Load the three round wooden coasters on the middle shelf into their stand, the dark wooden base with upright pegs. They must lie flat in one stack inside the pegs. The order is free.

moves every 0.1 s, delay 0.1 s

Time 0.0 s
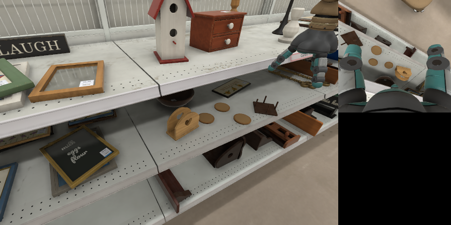C535 R607551379500600500412500453133t500420620i570540620m430540620e655444302

hold
R501504500499504500500
R502511501497510500500
R503522504494519501500t500502501i498499501m502499501
R504533507492528502500t500507503i491495504m509495504
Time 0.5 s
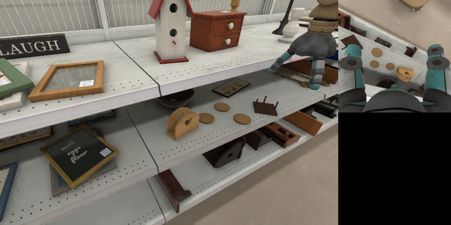C535 R608555380499600496406498467133t500420620i569540620m431540620e653445307

R505538510491533503500t500502500i498499500m502499500
R504538512491535504500t500506503i491495504m509495504
R503536513491534505500t500498498i503502498m497502498
R501536515492533507500t500500499i501501499m499501499
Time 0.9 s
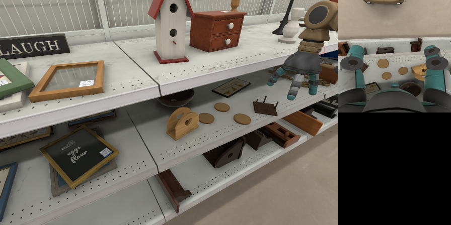C535 R609572385488598486402491517127t500425622i563537622m437537622e648452323

R500535518493533508500t500505501i493496502m507496502
R499535520494534508500t500498499i503501498m497501498
R498534522495534508500t500501499i500500498m500500498
R497533524497533509500t500502501i497498501m503498501
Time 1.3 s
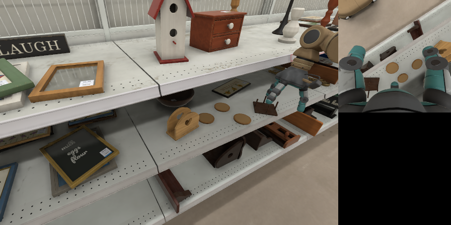C535 R609587393470594488424484563127t500425621i563537621m437537621e647462338

R495533527498533509500t500512502i485492503m515492503
R494533529499534509500t500500498i501501498m499501498
R492533532500534509500t500499498i503502497m497502497
R491532534502534508500i504502498m496502498
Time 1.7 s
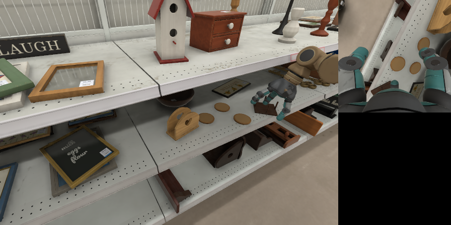C535 R606601405455589505466478591118t500429621i559534622m441534622e646474351

R490532537502534507500t500508501i490494501m510494501
R488531540503534506500t500500499i501500500m499500500
R487528541503533504500t500507501i491495501m509495501
R486525540503531503500t500496499i506503498m494503498
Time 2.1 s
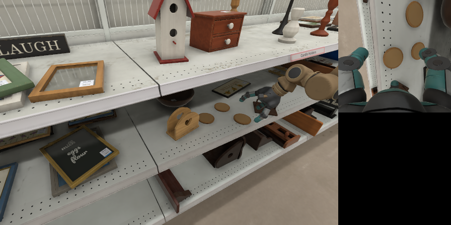C535 R602615422456585530516474595112t500432620i556533622m443533622e641488359

R488519533503524502500t500497499
R492512524503517501500
R495505513502510500500
R497502507501505499500
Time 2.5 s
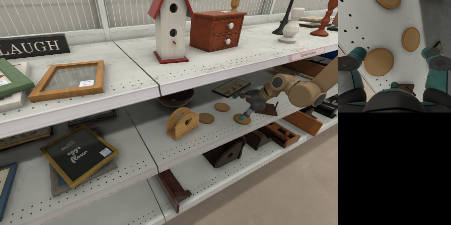C535 R598621433464583543541473587120t500429620i561535620m439535620e636496361

hold
hold
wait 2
R500501500t500501500
R499509499t500502500i499499500m501499500
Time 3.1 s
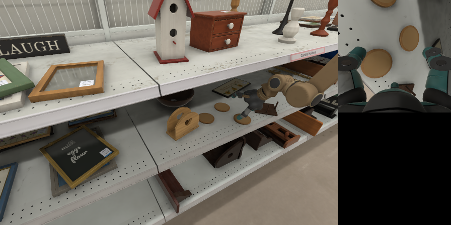C535 R598621434466583544543472586121t500429620i561535620m439535620e636497361

R498516497t500505501i494496501m506496501
R498517498t500503500i498499500m502499500
R499513498t500503500i498499500m502499500
R500508499t500507501i493496501m507496501
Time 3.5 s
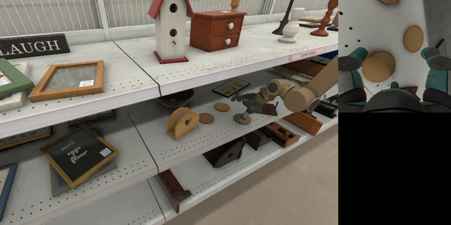C535 R597627433466583544543472586114t500433620i558534620m442534620e635502363

R501505499t500502500i499499499m501499499
R501503499
R501501499t500503500i497498500m503498500
Rt500500499i500500499m500500499
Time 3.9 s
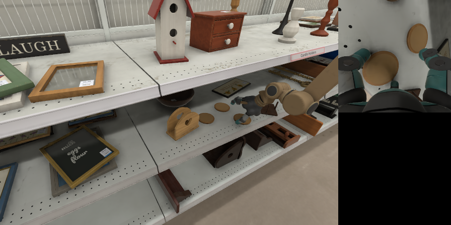C535 R597630433466583544542472586108t500436620i556532620m444532620e634504364

Rt500502500i497498500m503498500
Rt500506500i491495500m509495500
R500500500t500502500i498499500m502499500
Rt500504500i497498500m503498500
Rt500506500i496498500m504498500
